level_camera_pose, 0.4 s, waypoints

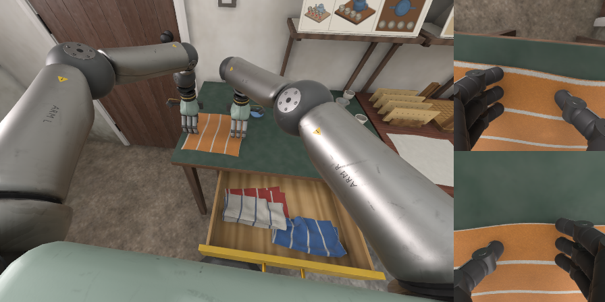R 55 521 538, 0 100 -1, -13 -1 -99, 58, tips 0 -38 145, 23 37 146, 0 37 146, -23 37 146. L -151 522 565, -1 100 -1, 12 1 99, 57, tips 0 38 145, 23 -37 146, 0 -37 146, -23 -37 146. Base. Camera 1331, 0 78 62, 100 0 0
R514630384500600499487499401058t500500500i500500500m500500500r500500500 L462630391499600499512501599057t500500500i500500500m500500500r500500500 B500500500

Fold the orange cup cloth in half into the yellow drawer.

R514632384500600499487499401056t500501500i500499500r500499500 L462632391500600499512501599055t500499500
